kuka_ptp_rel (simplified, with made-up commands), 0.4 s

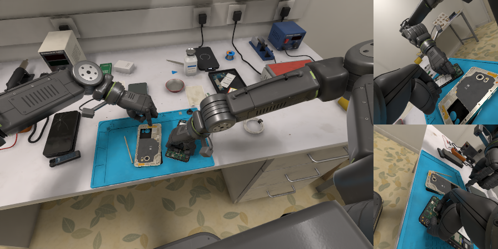R joints 94 50 -117 130 61 -41 35, 385 -85 5, -10 -4 -99, 55 83 -9, 7, tips 14 25 90, 15 52 89, 6 36 62, -8 34 55, -18 33 50. L joints 80 28 -89 81 133 -63 -76, 479 -13 64, -12 -25 -96, 39 88 -28, 0, tips 17 -37 67, 15 -39 104, 5 -36 62, -8 -34 55, -18 -32 50. Torso joints 590. Base. Head -17 52. Camera 125 -22 493, 59 -18 -79, -29 -96 0

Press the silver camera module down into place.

R: PTP_REL {A1 0.98, A2 0.10, A3 0.44, A4 0.42, A5 1.41, A6 -0.54, A7 -0.35}
R: GRIP(7.8)
R: SET_index({index_x -0.2, index_y 1.4, index_z 2.5})
